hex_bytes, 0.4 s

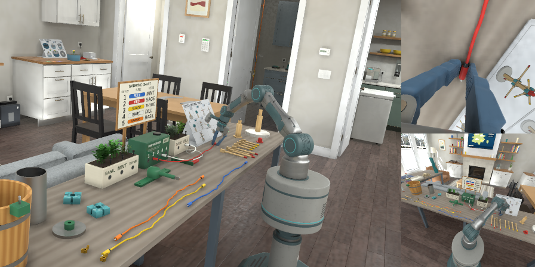R 174 731 2565, -25 96 10, -93 -27 24, 17. Base. Camera 743, 3 25 97, 99 -11 0

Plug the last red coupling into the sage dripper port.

8077FE80B8117F17FDFFF800800800
